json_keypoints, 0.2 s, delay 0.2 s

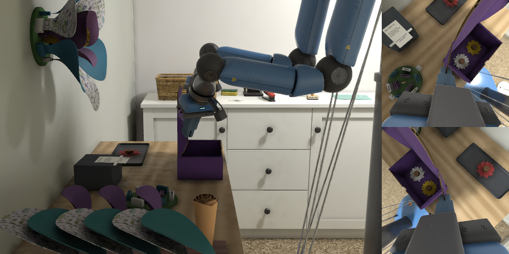R 515 -169 940, 31 42 -85, 81 -59 0, 2. L 534 127 939, 26 -45 -85, -87 -49 -1, 2. Base. Camera 560 1502 1253, -2 -98 -21, -100 3 0
{"right": {"points": [478.6, -218.8, 1042.8, 506.4, -162.1, 940.2, 524.4, -175.1, 940.3]}, "left": {"points": [502.9, 181.1, 1041.7, 524.2, 121.3, 939.2, 543.5, 132.0, 939.4]}, "base": [0.0, 0.0, 0.000]}

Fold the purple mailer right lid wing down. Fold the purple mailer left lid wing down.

{"right": {"points": [453.4, -192.6, 1041.8, 495.9, -145.9, 939.1, 510.0, -164.6, 939.1]}, "left": {"points": [473.6, 157.2, 1040.8, 511.1, 106.0, 938.3, 527.2, 123.0, 938.3]}, "base": [0.1, -0.1, 0.000]}
